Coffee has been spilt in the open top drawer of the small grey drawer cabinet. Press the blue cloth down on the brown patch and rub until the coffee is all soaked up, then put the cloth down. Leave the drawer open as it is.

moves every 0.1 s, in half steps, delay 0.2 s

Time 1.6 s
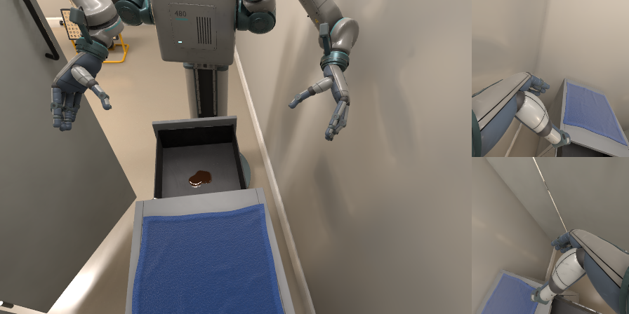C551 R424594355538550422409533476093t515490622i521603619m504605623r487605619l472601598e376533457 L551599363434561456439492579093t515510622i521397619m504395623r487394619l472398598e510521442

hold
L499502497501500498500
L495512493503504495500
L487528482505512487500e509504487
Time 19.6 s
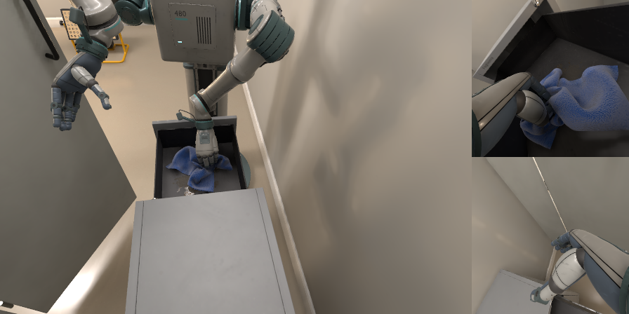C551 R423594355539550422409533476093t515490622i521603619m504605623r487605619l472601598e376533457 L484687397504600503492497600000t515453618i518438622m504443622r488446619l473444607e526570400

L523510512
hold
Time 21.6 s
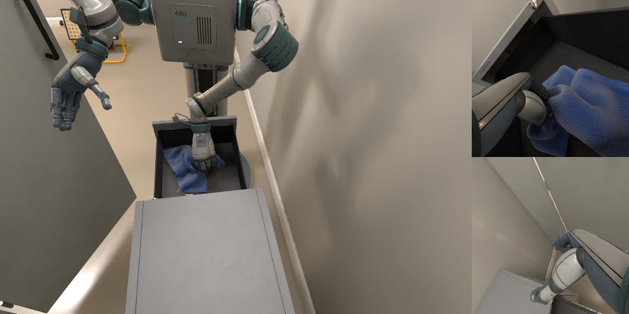C551 R424594355538550422409533476093t515490622i521603619m504605623r487605619l472601598e376533457 L482688392505600500492500600000t515453618i518438622m503443622r488446619l473444607e530575400

L520502475496500498500e540516505
L452502470
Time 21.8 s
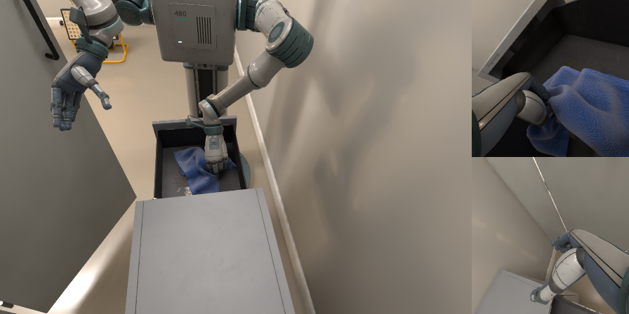C551 R424594355538550422409533476093t515490622i521603619m504605623r487605619l472601598e376533457 L492687389505600498492502600000t515453618i518438622m503443622r488446619l473444607e538573401

L407500462496500498500
L392500461496500500500
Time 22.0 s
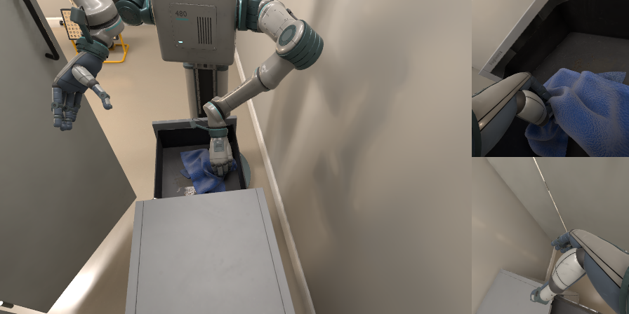C551 R424593355538550422409532476093t515490622i521603619m504605623r487605619l472601598e376533457 L492688387505600497492503600000t515453618i518438622m503443622r488446619l473444607e545575402

L390500460
L394500460497500501500e425528497
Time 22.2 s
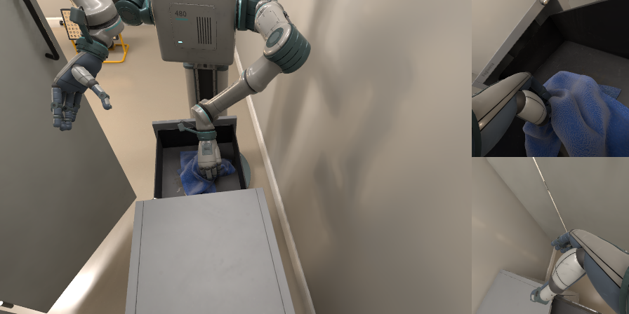C551 R424594355538550422409533476093t515490622i521603619m504605623r487605619l472601598e376533457 L482688382506600496492504600000t515453618i518438622m503443622r488446619l473444607e537577400

L402500464496500500500e432532500
L423500471
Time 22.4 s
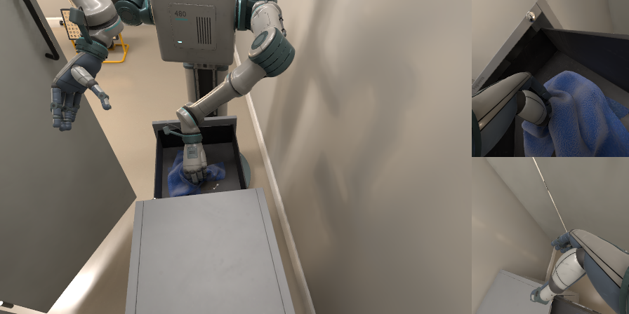C551 R424594355538550422409533476093t515490622i521603619m504605623r487605619l472601598e376533457 L470688378506600495492505600000t515453618i518438622m503443622r488446619l473444607e528579399

L488500485
L554500497
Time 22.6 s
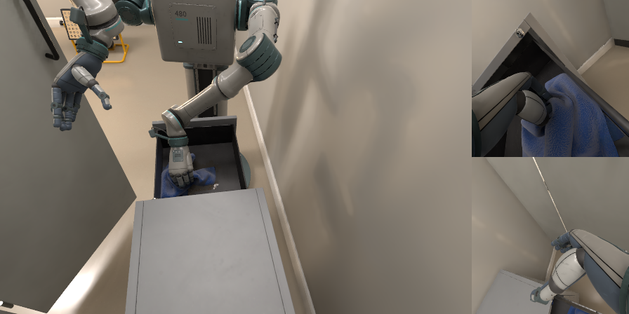C551 R424594355538550422409533476093t515490622i521603619m504605623r487605619l472601598e376533457 L460688374506600494492506599000t515453618i518438622m503443622r488446620l473444607e521582399

L597500504497500501500
L612500507e580478502
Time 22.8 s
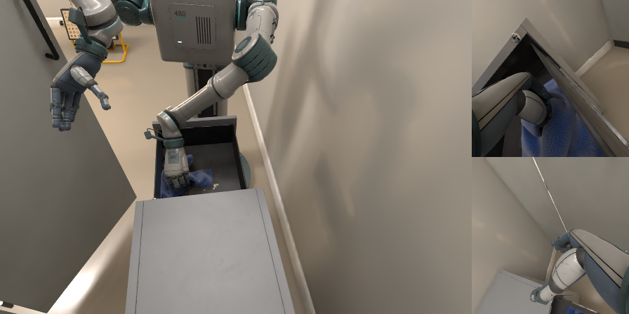C551 R423594355538550422409533476093t515490622i521603619m504605623r487605619l472601598e376533457 L461688373507600494492507599000t515453618i518438622m503443622r488446620l473444607e519583399

L615502509e591482507
L613502508
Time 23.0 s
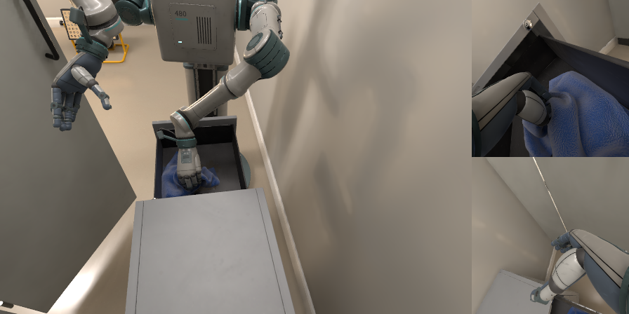C551 R424594355538550422409533476093t515490622i521603619m504605623r487605619l472601598e376533457 L475688374506600493492508599000t515453618i518438622m503443622r488446620l473444607e530579399

L603500507
L580502504498498499500
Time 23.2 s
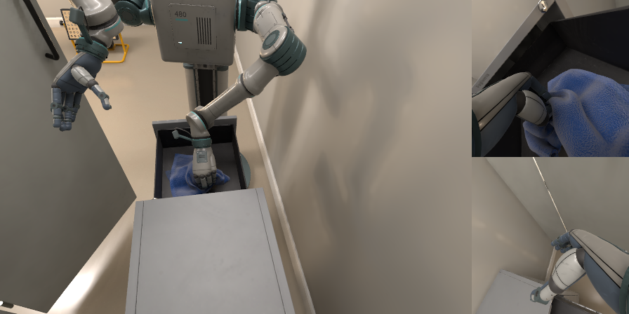C551 R424594355538550422409533476093t515490622i521603619m504605623r487605619l472601598e376533458 L484688374506600493492508599000t515453618i518438622m503443622r488446619l473444607e535578400

L520502492
L455500478498500499500
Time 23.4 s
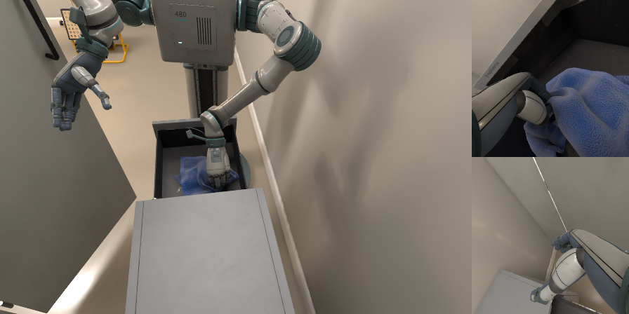C551 R424594355538550422409533476093t515490622i521603619m504605623r487605619l472601598e376533458 L495688375506600492492508599000t515453618i518438622m503443622r488446619l473444607e544576402

L412500469498500499500
L396502465498500499500
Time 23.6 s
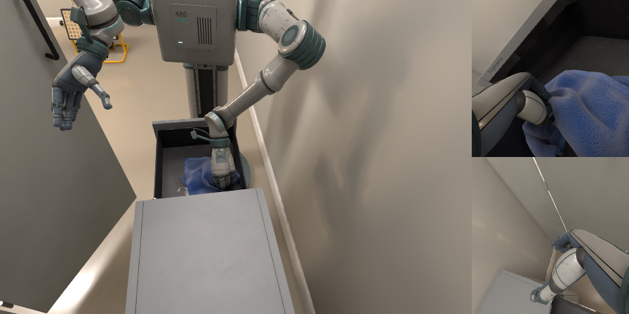C551 R424593355538550422409532476093t515490622i521603619m504605623r487605619l472601598e376533458 L495688374506599492492509599000t515453618i518438622m503443622r488446620l473444607e546575402

L391500463497500501500
L393500464497500501500
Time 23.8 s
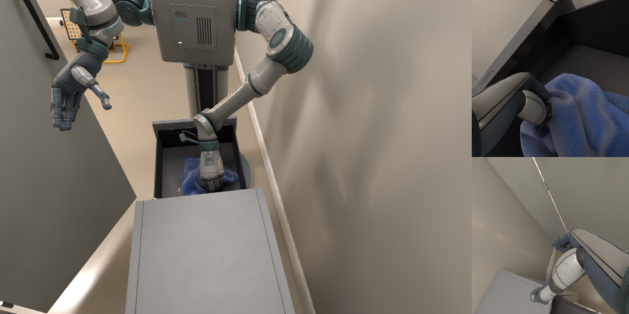C551 R424594355538550422409533476093t515490622i521603619m504605623r487605619l472601598e376533458 L485688370506599491492509599000t515453618i518438622m503443622r488446620l473444607e539577400

L406500468496500500500e433532498
L427500475
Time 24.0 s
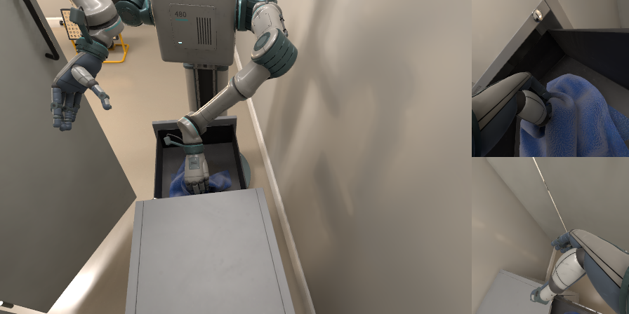C551 R424594355538550422409533476093t515490622i521603619m504605623r487605619l472601598e376533458 L473688366506599490492510599000t515453618i518438622m503443622r488446620l473444607e530579399

L486500488
L543500500
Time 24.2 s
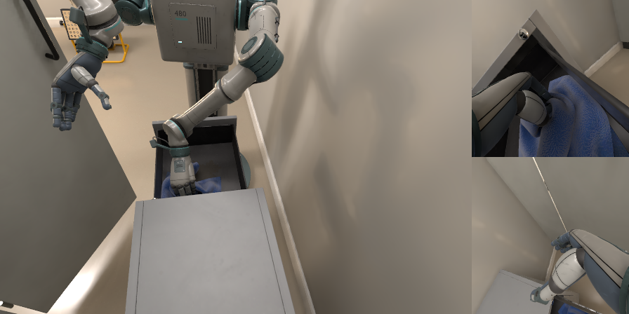C551 R424593355538550422409533476093t515490622i521603619m504605623r487605619l472601598e376533457 L463688363507599489492511599000t515453618i518438622m503443622r488446620l473444607e522583399

L584500504
L597500508
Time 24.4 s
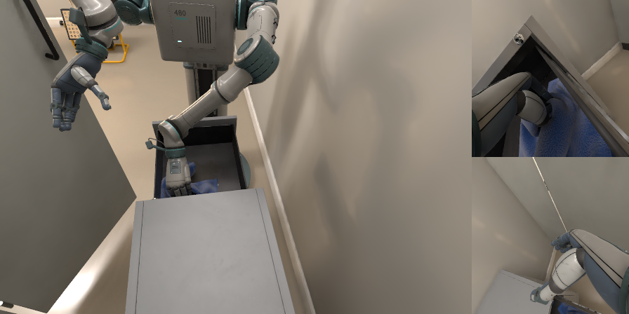C551 R423594355538550422409533476093t515490622i521603619m504605623r487605619l472601598e376532457 L463688362507599489492512599000t515453618i518438622m503443622r488446620l473444607e520584399

L602500509e580478506
L597502508498500499500
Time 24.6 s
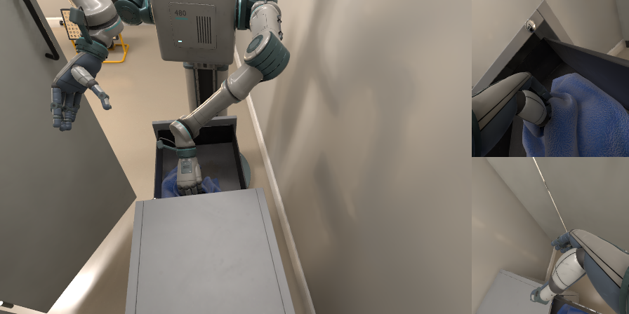C551 R424594355538550422409533476093t515490622i521603619m504605623r487605619l472601598e376533457 L476688363506599489492512599000t515453618i518438622m503443622r488446620l473444607e530580399

L586502509
L571500508
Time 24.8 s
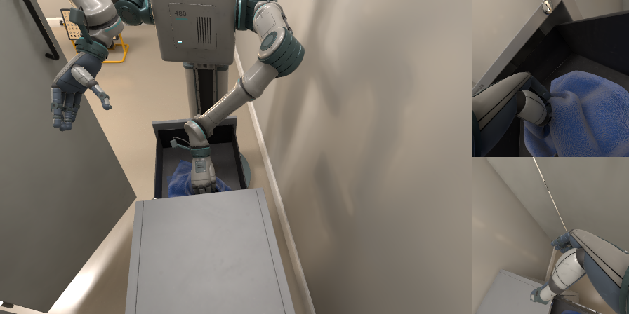C551 R424594355538550422409533476093t515490622i521603619m504605623r487605619l472601598e376533457 L484688363506599488492512599000t515453618i518438622m503443622r488446620l473444607e534579399

L541502504
hold
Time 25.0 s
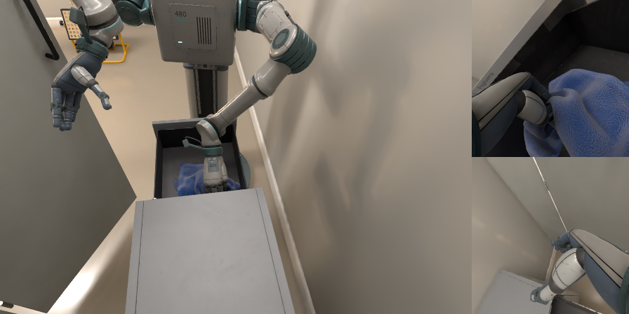C551 R424594355538550422409533476093t515490622i521603619m504605623r487605619l472601598e376533458 L492688364506599488492513599000t515453618i518438622m503443622r488446620l473444607e541577401

L500500500
L500500500
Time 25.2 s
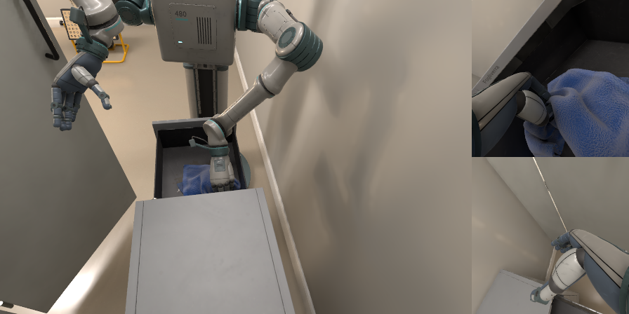C551 R424594355538550422409533476093t515490622i521603619m504605623r487605619l472601598e376533457 L496688365506599488492513599000t515453618i518438622m503443622r488446620l473444607e545576402

hold
L500502500
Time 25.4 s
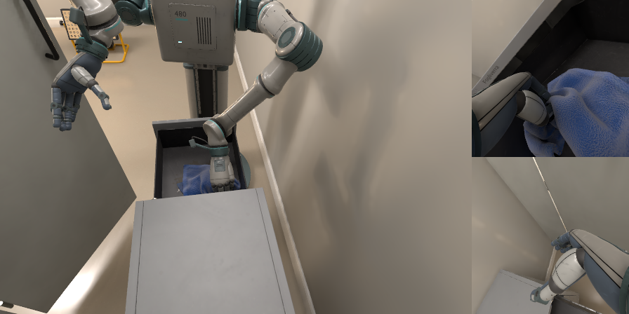C551 R424594355538550422409533476093t515490622i521603619m504605623r487605619l472601598e376533457 L496688365506599488492513599000t515453618i518438622m503443622r488446620l473444607e545576402

L500506500
L500510500
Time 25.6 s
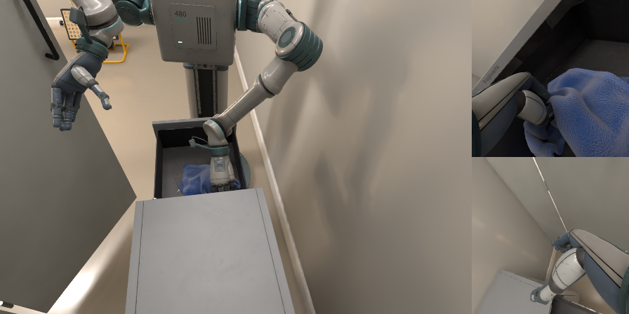C551 R424594355538550422409533476093t515490622i521603619m504605623r487605619l472601598e376533457 L496688365507599488492513599000t515453618i518438622m503443622r488446619l473444607e545576402

L500508500
hold
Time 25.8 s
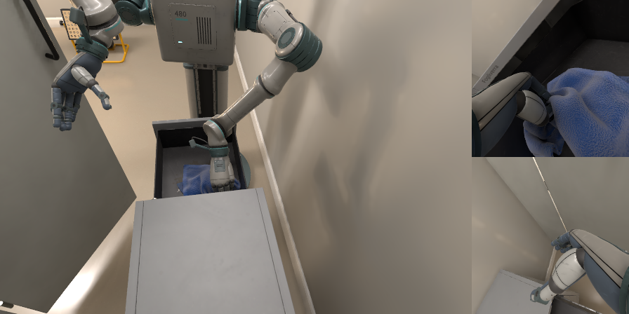C551 R424594355538550422409533476093t515490622i521603619m504605623r487605619l472601598e376533457 L496689365507599488492513599000t515453618i518438622m503443622r488446619l473444607e545576402

hold
L470506500
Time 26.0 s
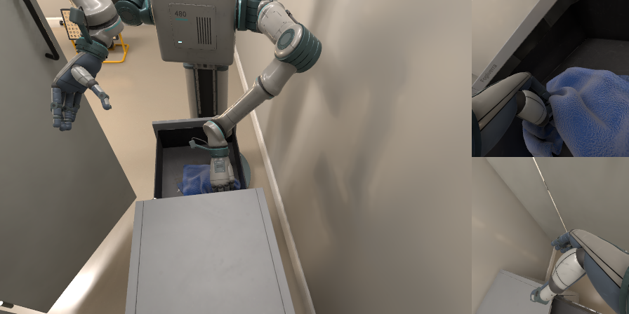C551 R424594355538550422409533476093t515490622i521603619m504605623r487605619l472601598e376533457 L496689365507599488492513599000t515453618i518438622m503443622r488446619l473444607e545577402

L438510501502500501500
L412508503
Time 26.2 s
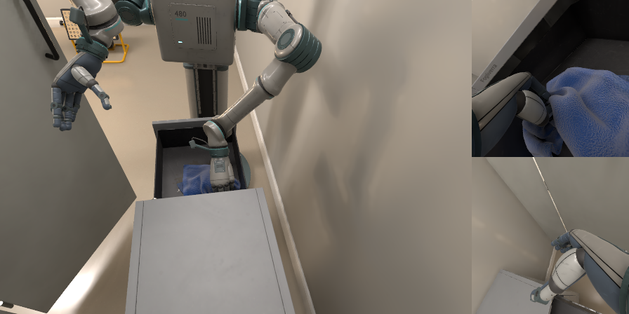C551 R424594355538550422409533476093t515490622i521603619m504605623r487605619l472601598e376533457 L496689365507599488492513599000t515453618i518438622m503443622r488446620l473444607e544577401

L402506505502500501500
L396506504
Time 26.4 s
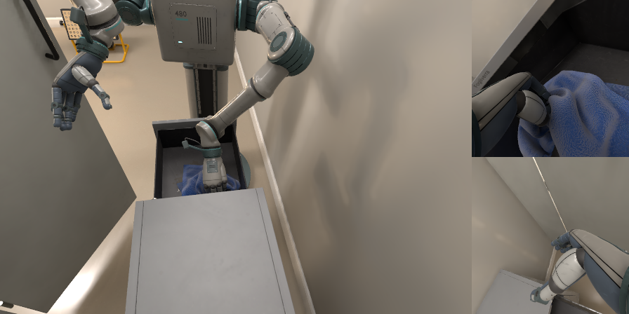C551 R424594355538550422409532476093t515490622i521603619m504605623r487605619l472601598e376533457 L488690365506599488492512599000t515453618i518438622m503443622r488446620l473444607e540579400

L399506503504500500500e431526498
L407506505e437528499
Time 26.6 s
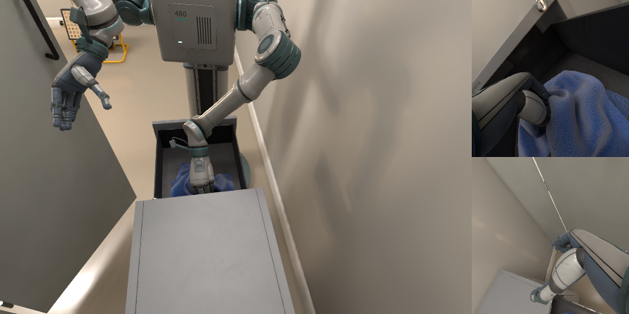C551 R424594355538550422409533476093t515490622i521603619m504605623r487605619l472601598e376533457 L477690365506599489492512599000t515453618i518438622m503443622r488446620l473444607e532581399

L426506506e451522503
L483506511e488506501
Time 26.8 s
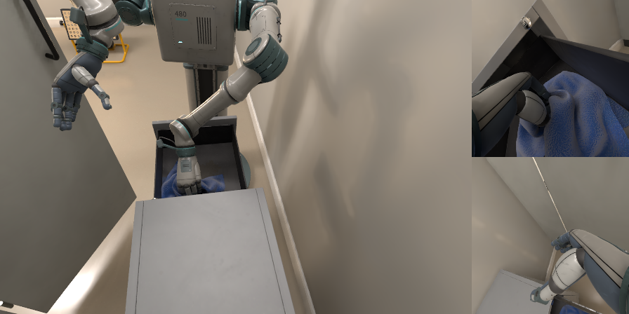C551 R424594355538550422409533476093t515490622i521603619m504605623r487605619l472601598e376533457 L467690365506599490491511599000t515453618i518438622m503443622r488446620l473444607e525583399

L542506515502500501500e532494499
L583506519
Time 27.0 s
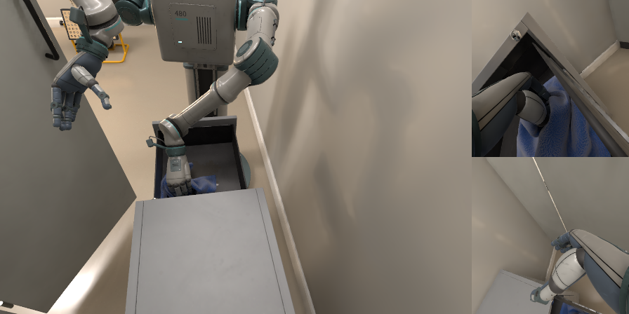C551 R424594355538550422409533476093t515490622i521603619m504605623r487605619l472601598e376533457 L460690366507599490492510599000t515453618i518438622m503443622r488446620l473444607e519585399

L599506523502500501500
L604508526
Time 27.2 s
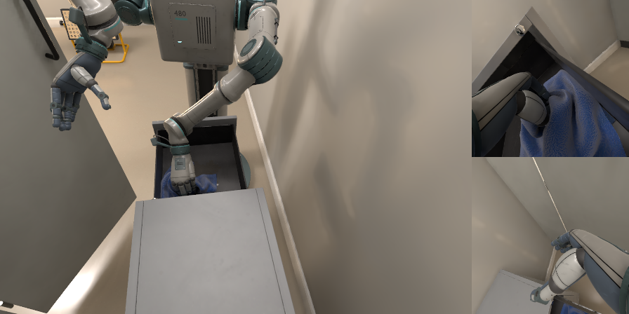C551 R423594355538550422409533476093t515490622i521603619m504605623r487605619l472601598e376533457 L467690368506599491492510599000t515453618i518438622m503443622r488446620l473444607e522584399

L602508525503500499500
L592506524
